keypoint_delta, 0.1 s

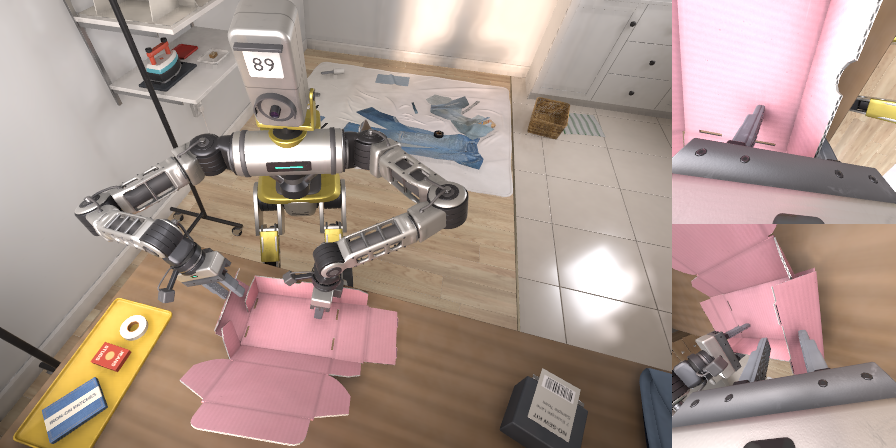R -245 724 410, 46 89 -7, -88 46 13, 41. L -42 835 436, -13 99 1, 14 0 99, 53. Base. Camera 850, 0 76 65, 100 0 0

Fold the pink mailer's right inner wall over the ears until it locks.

R532495493489507502498499501 L501517497501497514499503505 B500500500
